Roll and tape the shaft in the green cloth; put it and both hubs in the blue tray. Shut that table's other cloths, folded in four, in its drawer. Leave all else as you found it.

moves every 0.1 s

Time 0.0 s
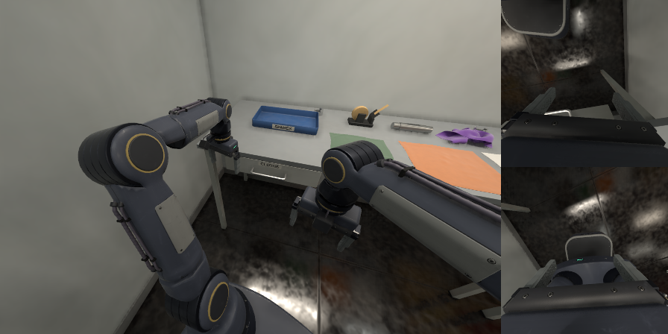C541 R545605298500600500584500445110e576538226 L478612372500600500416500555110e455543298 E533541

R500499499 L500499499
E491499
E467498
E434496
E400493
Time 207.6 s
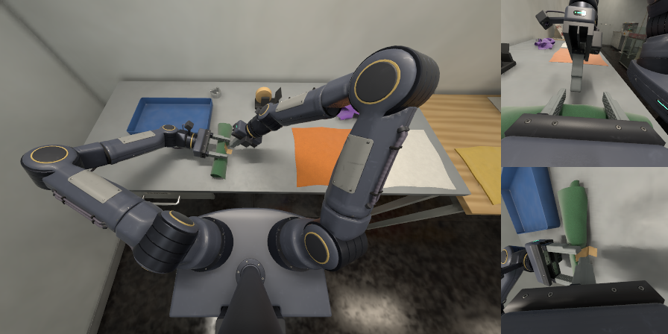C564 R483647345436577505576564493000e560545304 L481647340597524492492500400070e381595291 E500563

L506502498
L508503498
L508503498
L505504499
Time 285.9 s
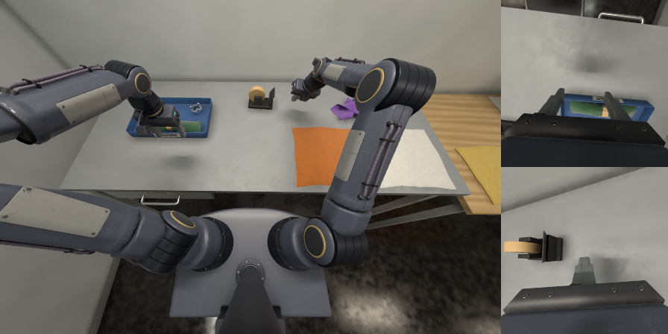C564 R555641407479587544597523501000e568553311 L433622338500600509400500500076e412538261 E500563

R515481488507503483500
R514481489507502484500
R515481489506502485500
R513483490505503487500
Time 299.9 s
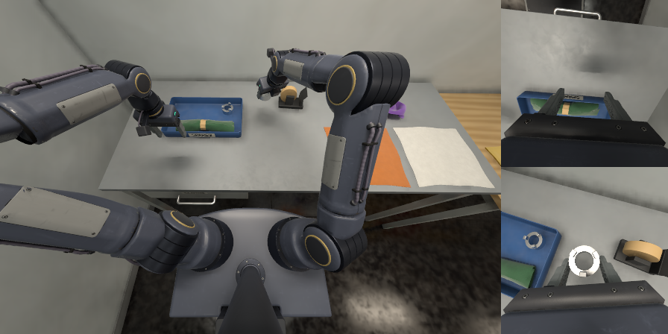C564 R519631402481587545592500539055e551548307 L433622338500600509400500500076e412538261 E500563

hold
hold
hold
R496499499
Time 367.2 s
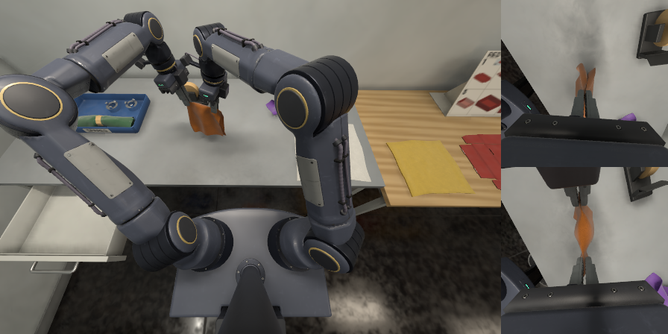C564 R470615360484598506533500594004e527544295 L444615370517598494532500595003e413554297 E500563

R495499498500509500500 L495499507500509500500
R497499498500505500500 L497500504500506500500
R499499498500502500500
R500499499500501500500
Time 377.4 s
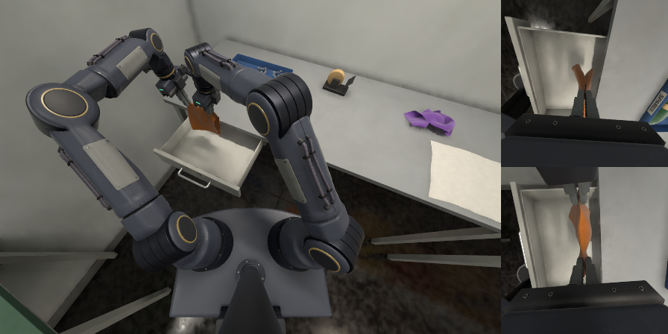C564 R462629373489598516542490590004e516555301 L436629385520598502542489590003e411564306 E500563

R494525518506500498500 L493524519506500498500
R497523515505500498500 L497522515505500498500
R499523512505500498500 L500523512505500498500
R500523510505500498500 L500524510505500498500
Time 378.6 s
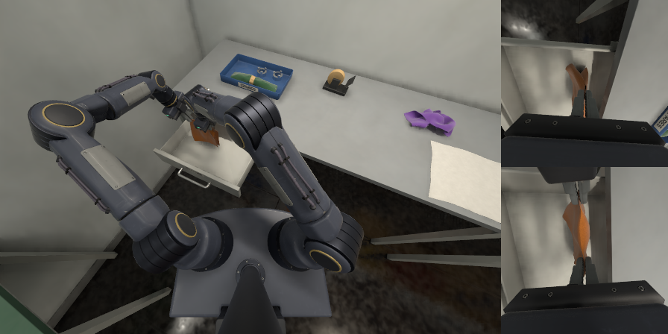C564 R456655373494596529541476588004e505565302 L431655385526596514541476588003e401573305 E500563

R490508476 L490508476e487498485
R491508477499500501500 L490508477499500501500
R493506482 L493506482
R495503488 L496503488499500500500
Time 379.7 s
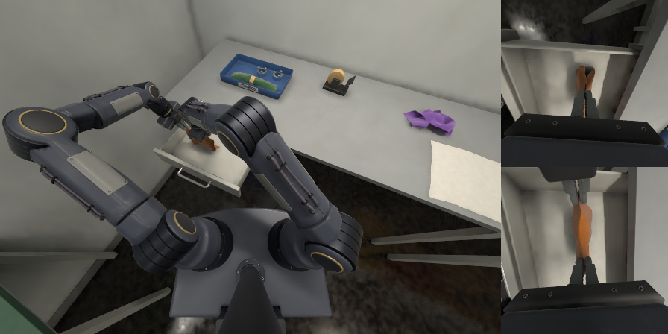C564 R452659364493596528541477588004e502564297 L426659376525596513541478588003e396571298 E500563

hold
hold
hold
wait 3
R499500495 L499500495
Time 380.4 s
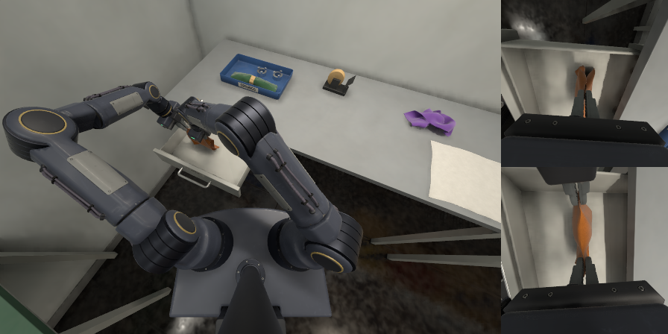C564 R451658364493596528541477588004e502564297 L426659376525596513541478588003e396571298 E500563

R497501489499500500500 L497501489
R493502482 L493502482499500501500
R490503477 L490503478
R490507475499500501500 L490507476
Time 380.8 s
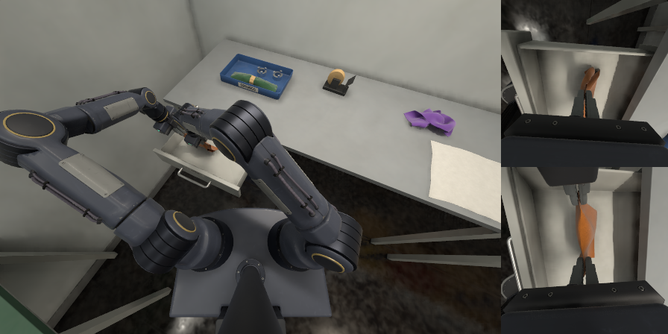C564 R448660356493596527541478588004e500563294 L423660368525596512542479588003e395569293 E500563

R490511477e490502489 L490510476499499500500
R492516479e488506491 L491515478498500501500
R492518480499500500500e488508493 L492518481
R494520483498499501500e491509497 L494520484499500501500
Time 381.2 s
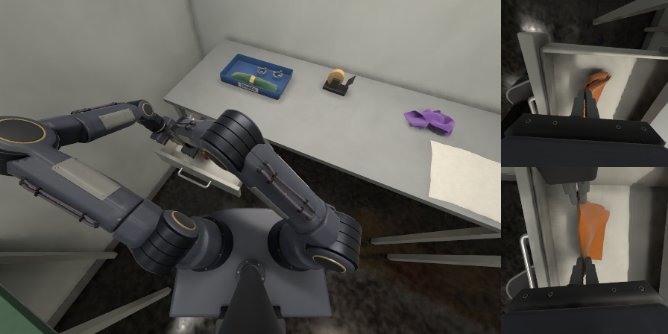C564 R444667348493597525542480589004e496564290 L419667360524597510542481589003e392568289 E500563

R494520486e491510499 L494520486
R495521488499500501500 L495521487499500500500
R496519490 L497520489499500500500
R498517492499500501500 L497517492499500501500
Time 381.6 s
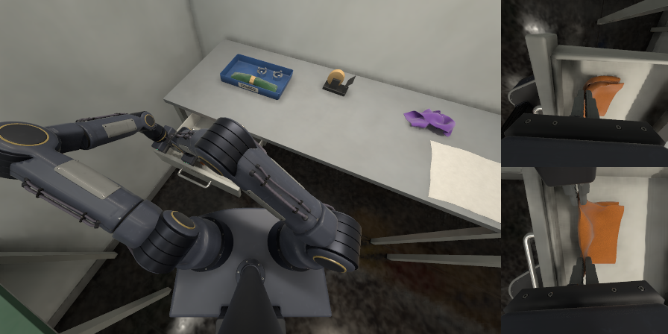C564 R442676344492597523542482589004e492569289 L417676355523597508542482589003e390572289 E500563

R499514494 L498514494499500501500
R500512495499500501500 L499511496499500501500
R499510496499500500500 L500509497499499501500
R500505498499500500500 L500505498
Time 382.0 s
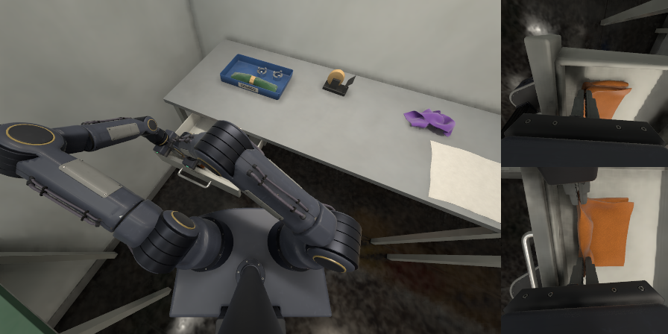C564 R441681342491597522542484590004e491572290 L416681354522597507541484590003e389574291 E500563

hold
hold
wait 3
L500498500
hold
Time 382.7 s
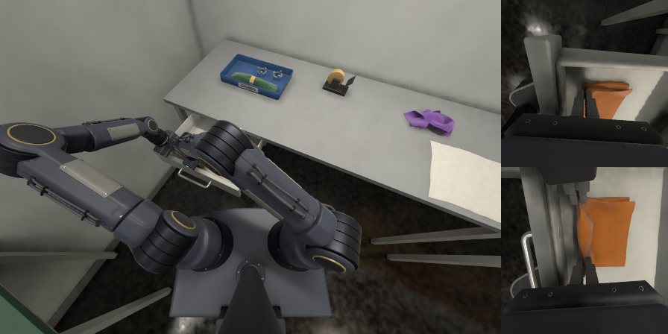C564 R441681342491597521542484590004e491572290 L416681354522597507541484590003e389574291 E500563

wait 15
R501499499500500500520 L501499499500500500521
hold
hold
hold
hold
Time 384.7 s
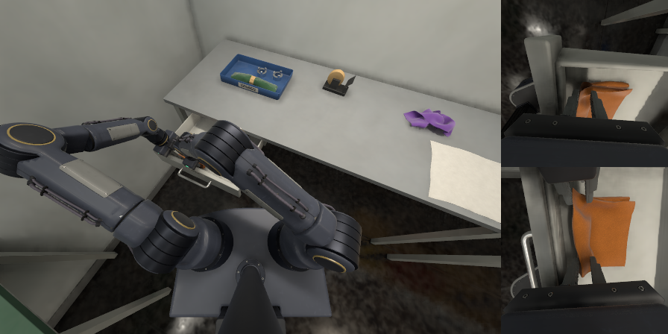C564 R441681342491597521542484590024e491572290 L416681354522597507541484590024e389574291 E500563

hold
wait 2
R501495499 L501496499
R501491499 L501491499
R500485499 L501485499
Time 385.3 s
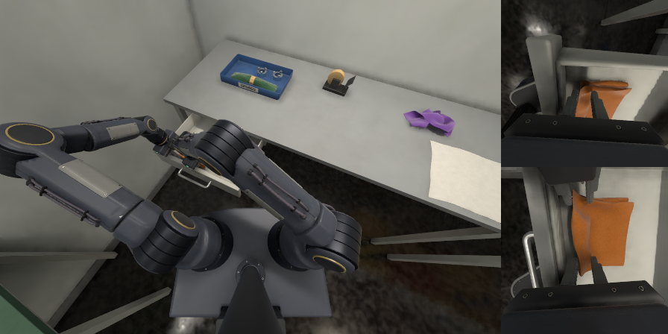C564 R441680342491597521542484590024e491571290 L416680354522597507541484590024e390573290 E500563

R501481499 L501481499
R502479499 L501479499
R503479500 L503478499
R505476500499500501500 L505475500499501501500
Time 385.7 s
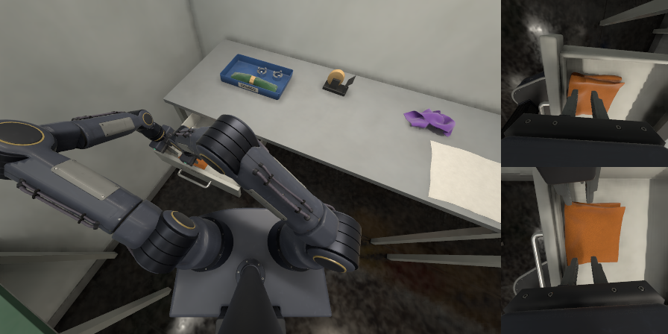C564 R442672342491597521542484590024e494566289 L416672354522597507541484590024e391568288 E500563

R507471501498500501500 L507471501498501501500
R510468502498500501500 L510468502498500501500
R511466502498500501500 L511466503498500501500
R511469501498500501500 L510469502498500501500
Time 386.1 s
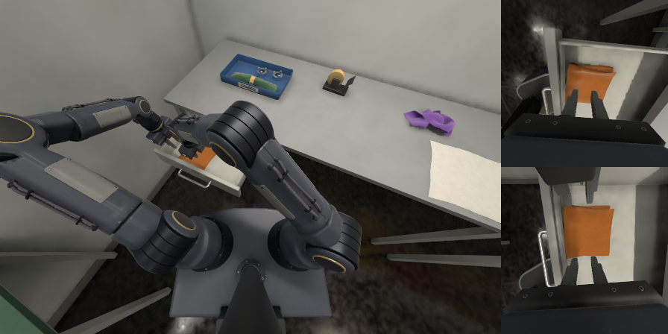C564 R445659343489598519542488590024e501558289 L420659355521598504542487590024e395562286 E500563

R509473502 L509473502498500501500e505493498
R506481501499500500500 L507480501
R504488500499500500500 L504488500499500500500
R502493500 L502494500
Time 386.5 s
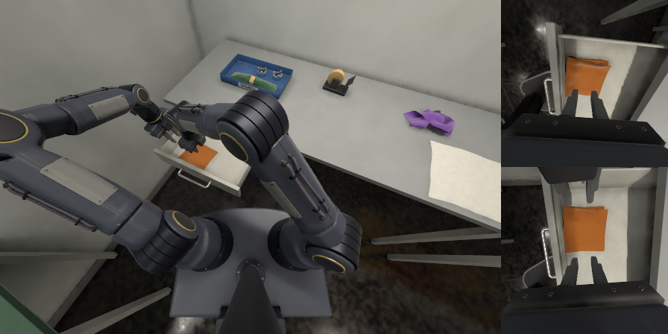C564 R447651344489598517542489590024e505554289 L422651356520598502542490590024e397559285 E500563

hold
hold
R501500499 L501499499
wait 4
R506499499500499500512 L503498499500499500512
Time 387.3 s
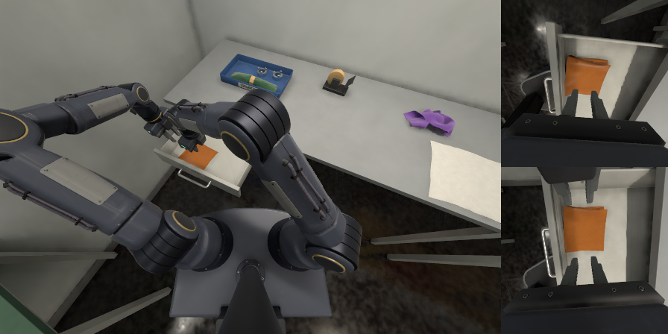C564 R448650344489598517542490590024e505553289 L422650356520598502542490590024e397559285 E500563

R512498500 L506498499
R522496501499498499500 L511497499500498501500
R532494502499497499500 L516496499500498502500
R543493504499496499500 L522494499499496502500
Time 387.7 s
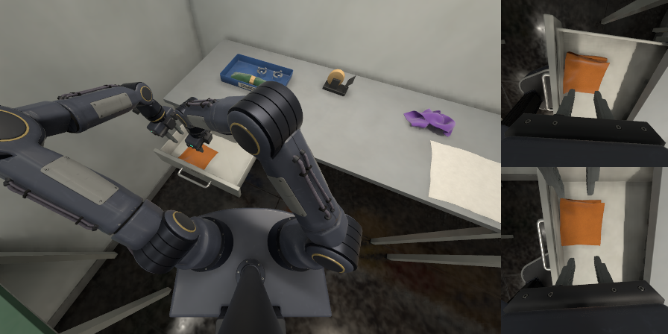C564 R456649345489598515539490591036e511550290 L426649356519598502540490591036e399557286 E500563

R550492504498495498500 L527493499499495502500
R554492504498494498500e533484503 L531492499499495502500
R554492504498494498500 L533491499500495503500
R555492505498495498500 L535491499500494503500
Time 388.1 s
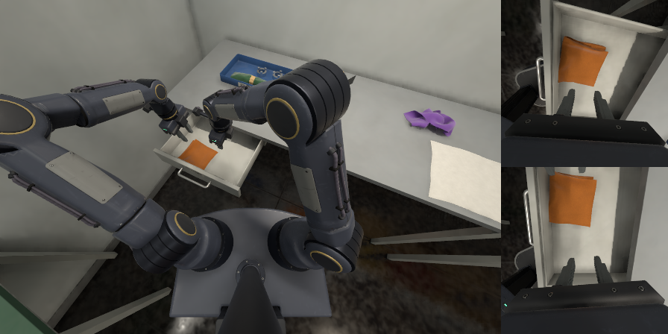C564 R477646347490599512532492595036e525543291 L438646356516599502533493594036e404554288 E500563

R556492505498495498500 L536491499499493503500
R555492504498495498500 L535491499499493502500
R555492504498494497500 L536491499499494502500
R554492504499494497500 L535491499499494503500
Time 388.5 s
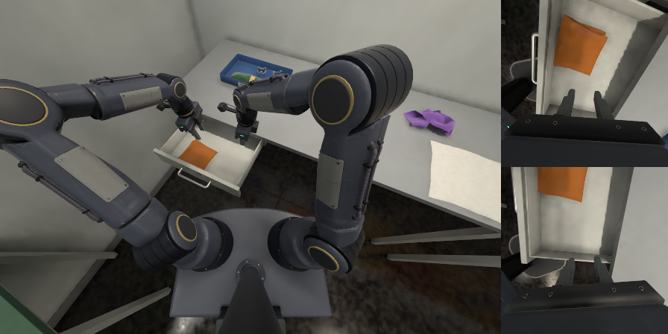C564 R499643349492599509524494597036e540538292 L452643356512599502524495597036e411551292 E500563

R555492505499495498500 L536491499499494503500
R555492505498495498500 L535491499499494503500
R554492505498495498500 L535491499499494503500
R554492504498494498500e524497496 L535491499499494502500
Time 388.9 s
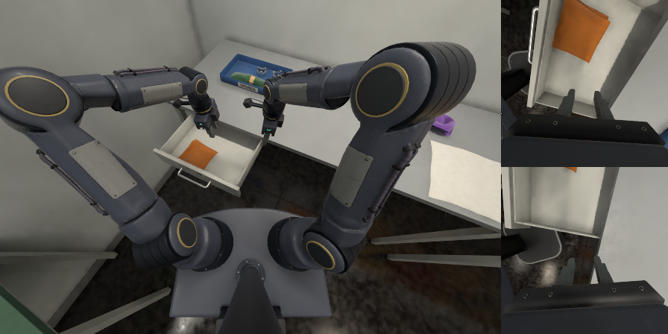C564 R522640352494600506516495599036e554536290 L467640356507600501516497599036e419550298 E500563

R554492504498494498500 L535492499500494502500
R555492505498495497500 L535491499500494503500
R554493505498495497500 L534491499499494503500
R553492504499495498500 L531492499499494502500
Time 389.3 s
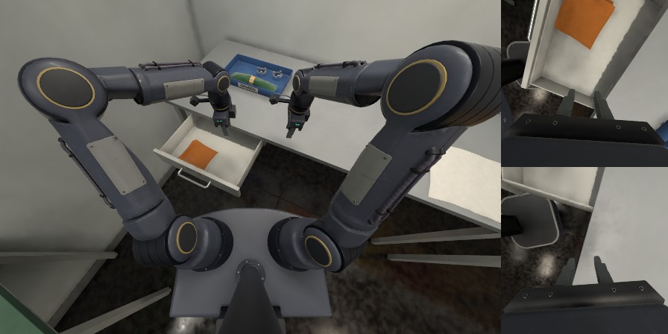C564 R545637354497600502508498600036e563536289 L481636356503600501507499600036e428550303 E500563

R551492504499495498500 L528493499499495502500
R545493504499495498500 L523494499500496502500e515505510
R538494503498496498500 L518495499500497501500e512505508
R525496501499497499500 L511497499500498500500
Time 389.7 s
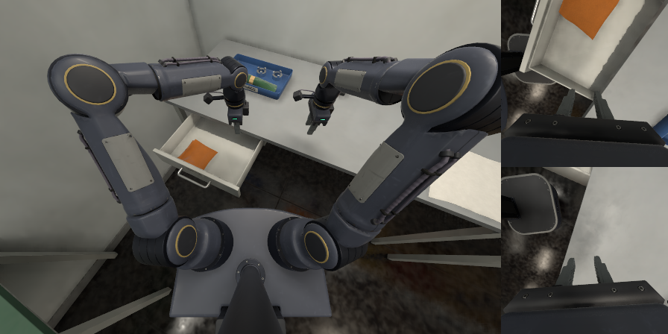C564 R564634356499600500501500600036e570536288 L491634356500600500501500600036e434551307 E500563

R516497501 L507497499500499500500
R507498500 L503499499
R501499500500500499500
R499499499
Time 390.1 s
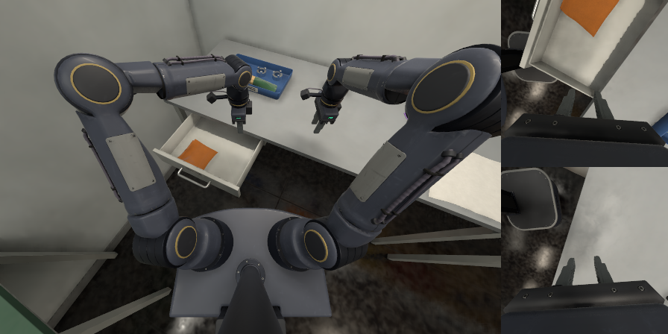C564 R568633357500600500499500600036e571537288 L493633356500600500500500600036e436551307 E500563

hold
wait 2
R499500499 L499499499
L498500499
hold
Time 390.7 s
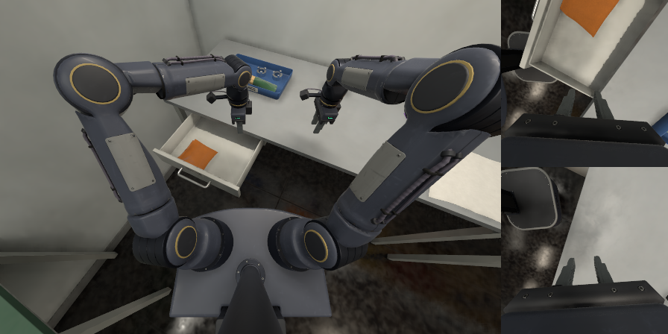C564 R568633357500600500499500600036e571537288 L493633356500600500500500600036e436551307 E500563

R499499499
L500499499
hold
B500498499
B500493497
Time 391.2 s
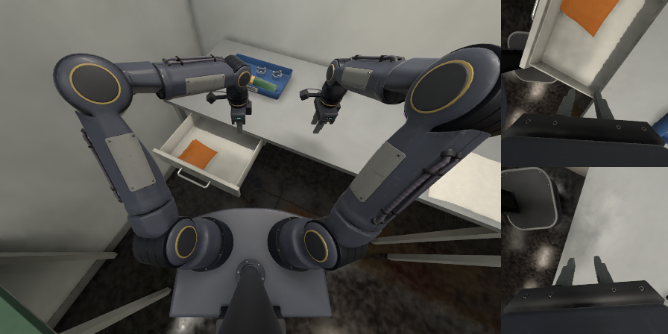C564 R568633357500600500499500600036e571537288 L493633356500600500500500600036e436551307 E500563

B501486494
B502478491
B503471488
B503464485
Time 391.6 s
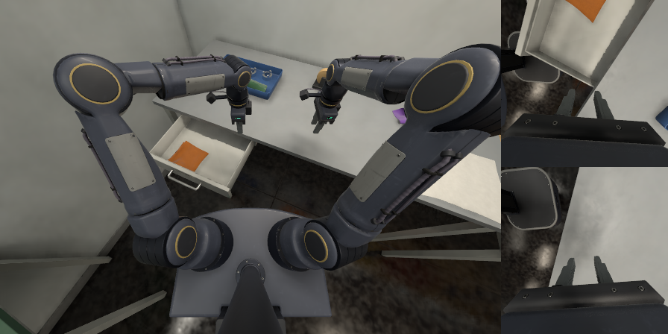C564 R568633357500600500499500600036e569537288 L493633356500600500500500600036e434551307 E500563

B503457481
B503450478
B503445476
B503440475
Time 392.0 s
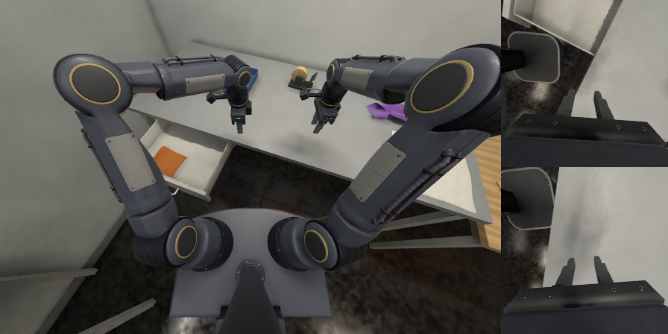C564 R568633356500600500499500600036e568537288 L493633356500600500500500600036e432551306 E500563

B504434472
B504431471
B504428469
B504428469
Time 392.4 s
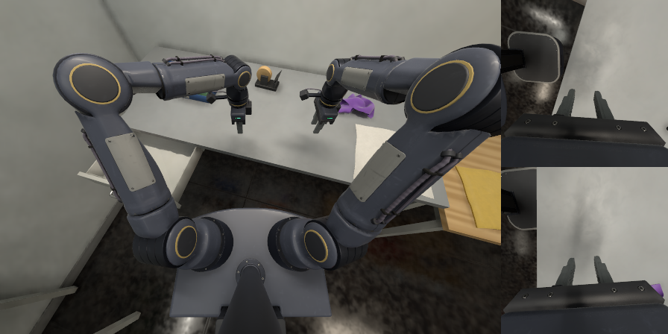C564 R568633356500600500499500600036e567537288 L493633356500600500500500600036e431551306 E500563

B504426468
B504426468
B504424467
B504426468
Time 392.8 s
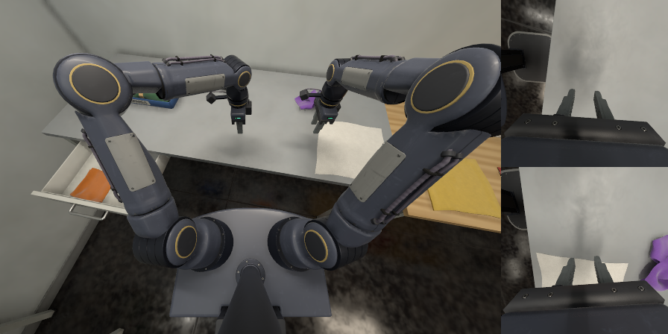C564 R568633356500600500499500600036e566537288 L493633356500600500500500600036e431551306 E500563

B504428469
B504432471
B504436472
B504440474
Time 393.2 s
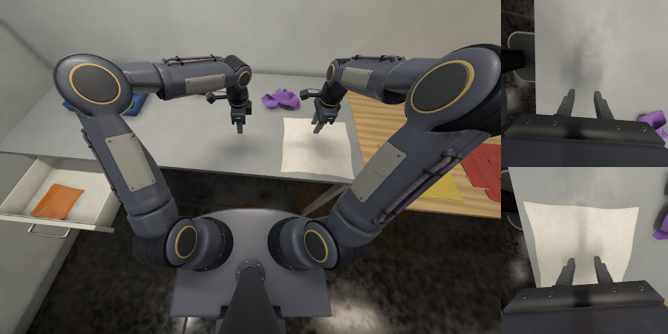C564 R568633356500600500499500600036e567537288 L493633356500600500500500600036e432551306 E500563

B504445476
B503452480
B503457482
B502464485
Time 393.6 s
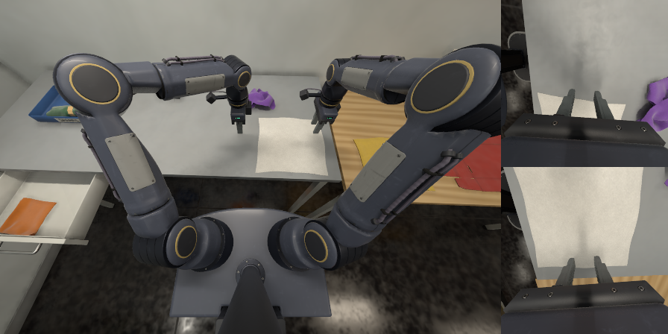C564 R568633356500600500499500600036e568537288 L493633356500600500500500600036e433551307 E500563

B502472488
B501479491
B501487494
hold
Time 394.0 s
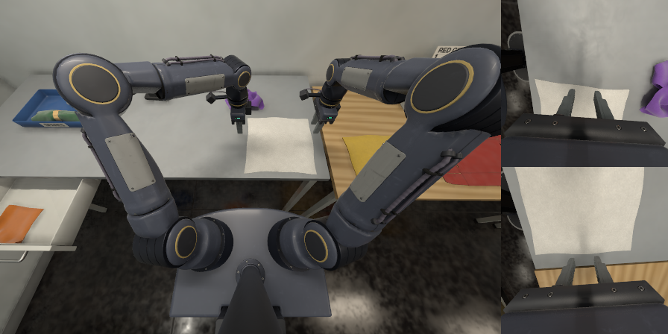C564 R568633357500600500499500600036e570537288 L493633356500600500500500600036e435551307 E500563

hold
hold
hold
hold
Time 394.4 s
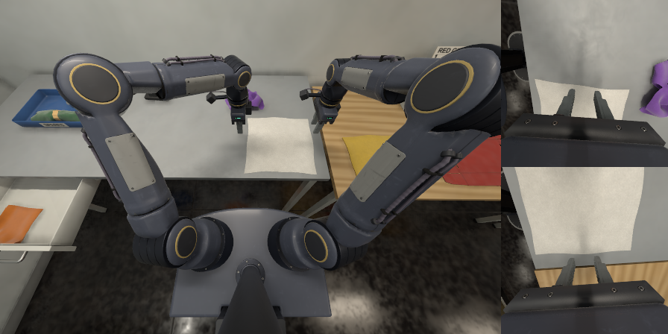C564 R568633357500600500499500600036e571537288 L493633356500600500500500600036e436551307 E500563

hold
hold
R500503499 L501503499
R501508499 L504508499
R503516499 L508516500
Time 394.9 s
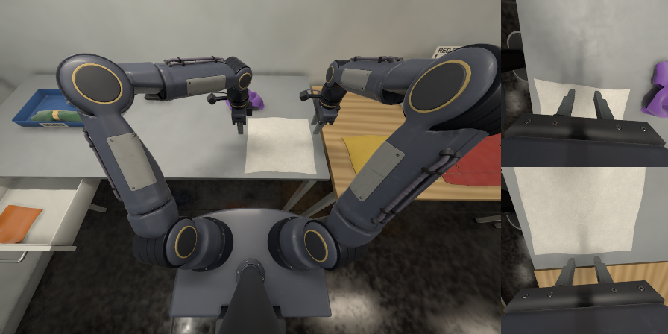C564 R568635357500600500499500600036e571537289 L494635356500600500500500600036e437551308 E500563

R505522499 L511521500
R506528498 L514527500
R506531498 L514529501
R505530499 L512529501
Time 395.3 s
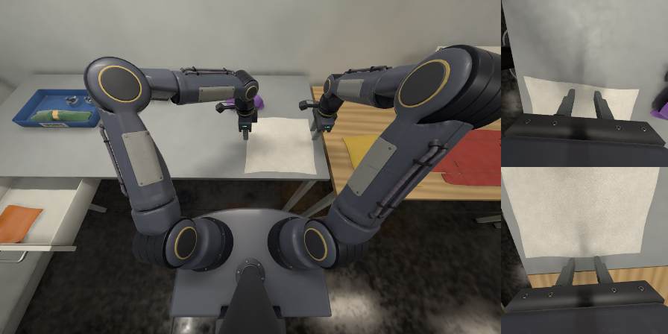C564 R571646356500600500499500600036e571540294 L499646357500600500500500600036e441556314 E500563

R503527499 L510527500
R501521499 L505522499
R500516499 L502518499
R500512499 L500513499
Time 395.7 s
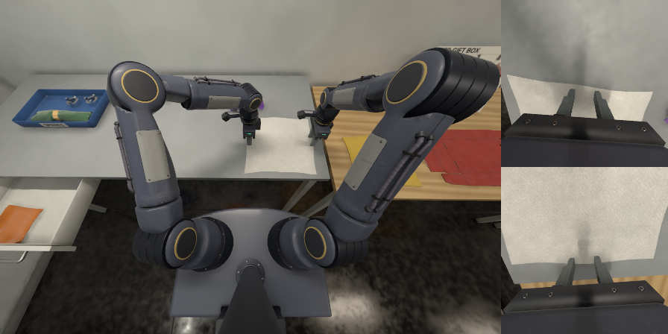C564 R572656356500600500499500600036e572544299 L502656357500600500500500600036e445560318 E500563

R499508499 L499510499
R499507499 L499507499
R499505499 L499506499
R500503499
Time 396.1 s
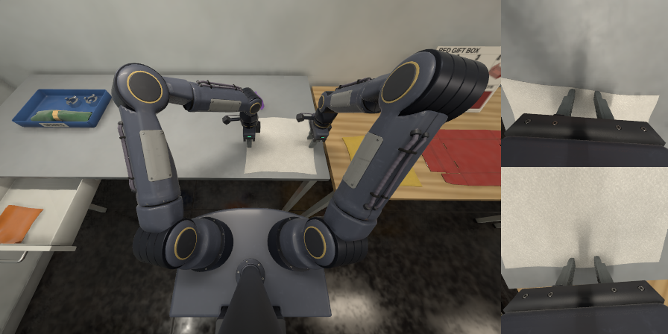C564 R571659356500600500499500600036e572545301 L502659357500600500500500600036e445562319 E500563

hold
hold
R500502499500500500497 L500502499500500500497
hold
hold
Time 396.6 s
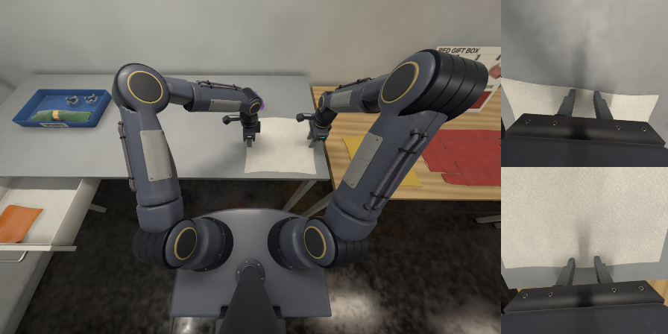C563 R572659357500600500499500600036e572545301 L502659357500600500500500600033e445562319 E500563

L500502499500500500497
hold
R500502499500500500497 L499502499500500500497
hold
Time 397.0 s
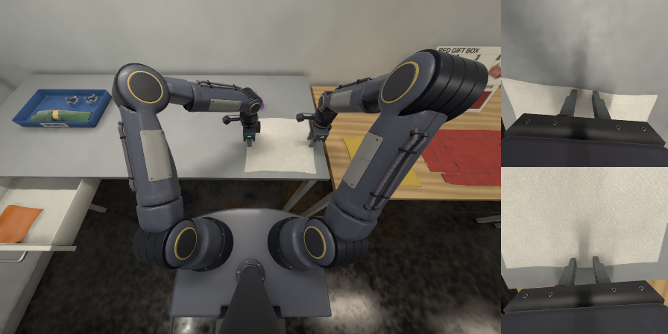C563 R571659357500600500499500600031e572545301 L502659357500600500500500600029e445562319 E500563

R500502499500500500497 L499502499500500500497
hold
R500502498500500500497 L500502499500500500497
hold
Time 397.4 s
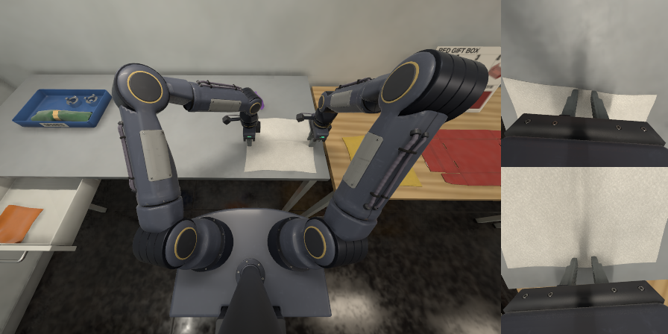C563 R571659357500600500499500600026e572545301 L502659357500600500500500600024e445562319 E500563

R500502498500500500497 L499502500500500500497
hold
R500502499500500500497 L499502499500500500497
hold
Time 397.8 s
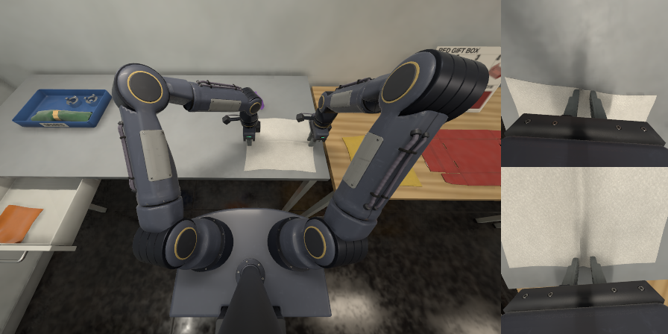C563 R571659357500600500499500600021e572545301 L502659357500600500500500600019e445562319 E500563

R500502499500501500497 L499503499500500500497
hold
R500502499500500500497 L499503499500500500497
hold
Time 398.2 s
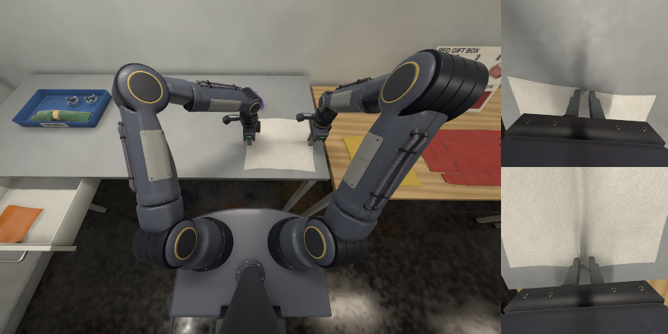C563 R571659357500600500499500600016e572545301 L502659357500600500500500600016e445562319 E500563

R500502499500500500497 L499503499500500500497
hold
R500502498500500500497 L499502499500500500497
hold
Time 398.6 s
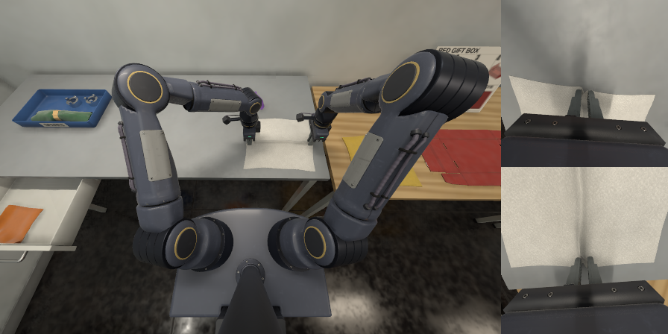C564 R571659357500600500499500600011e572545301 L502659357500600500499500600012e445562319 E500563

R501502498500500499497 L499502499500500500497
hold
R501502499500500500497 L498503499500500501497
hold
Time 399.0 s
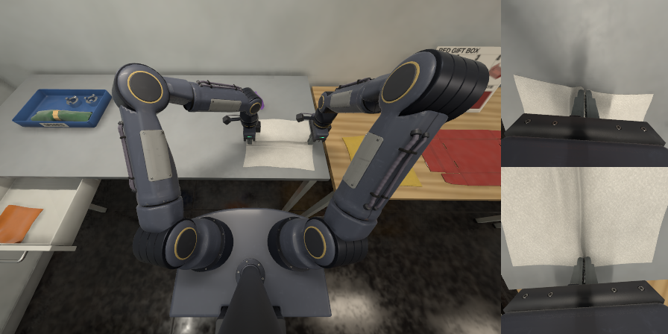C563 R571659357500600501499499600002e572545301 L502659357500600501500499600003e445562319 E500563

hold
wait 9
R500498500 L498498499
R498492501 L496492500
R496483503 L495483502
